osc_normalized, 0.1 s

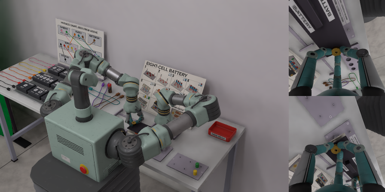R 443 -96 107, -1 0 -100, -45 89 0, 17, tips 0 -18 145, 13 3 144, -9 16 144. L 447 104 108, 0 1 -100, -100 -5 0, 18, tips 0 17 145, 11 -16 145, -13 -5 144. Base. Camera -717 -860 1263, 67 51 -55, 59 -81 -3

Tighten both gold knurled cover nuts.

[0.000, 0.000, 0.000, 0.000, 0.000, 0.000, 0.97, 0.000, 0.000, 0.000, 0.000, 0.000, 0.000, 0.000, 0.000, 0.000, 0.000, 0.000, 0.000, 0.002, 0.001, 0.027, 0.95, 0.003, 0.041, 0.022, 0.025, -0.093, 0.041, -0.065, 0.013, 0.029, 0.000, 0.000, 0.000]
